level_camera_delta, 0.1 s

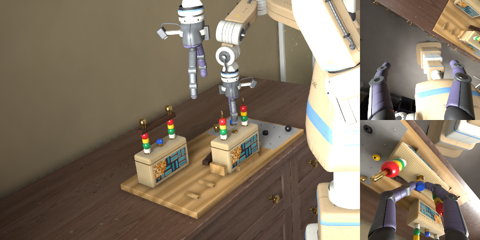R 104 681 1558, 0 100 0, 0 0 -100, 15, tips 0 -16 144, 0 16 144. L 0 384 1130, 0 100 0, 19 0 98, 126, tips 0 75 146, 0 -74 147. Base. Camera 858, -5 39 92, 99 12 0

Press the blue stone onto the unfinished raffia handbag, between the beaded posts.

R501504500500500500485t500535478i500452464 L500500500500500500500 B500500500
